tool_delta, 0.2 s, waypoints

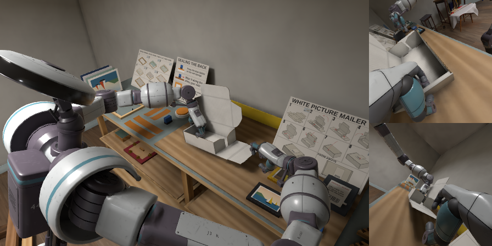R 253 830 872, -30 79 53, -40 -61 69, 24, tips 24 27 133, 25 89 135, 8 54 93. L -10 918 1209, -9 99 13, -62 -16 77, 2, tips 24 -41 134, 28 -69 132, 9 -57 78. Base. Camera 938, -5 57 82, 100 9 0

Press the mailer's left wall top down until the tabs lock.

R500501502500500500501i500500500m500500500 L501502506518501500498t503478489i503514491m500501500 B500500500
